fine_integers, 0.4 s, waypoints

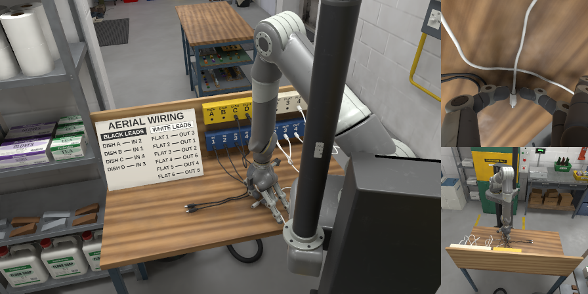R 351 285 15, 0 0 -100, -62 -78 0, 17, tips 0 -21 157, 30 124 158, 0 19 160, -30 124 157. Base. Camera -557 218 944, 78 18 -59, 20 -98 -4
35100,28481,1508,29647,-10371,1,1723,0,-2131,15747,3034,12363,15802,0,1922,15957,-3034,12448,15669,0,0,0

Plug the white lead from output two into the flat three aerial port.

35110,28517,388,29656,-10368,13,1726,0,-2133,15757,3034,12456,15748,0,1914,15947,-3034,12431,15721,-1,1,-1
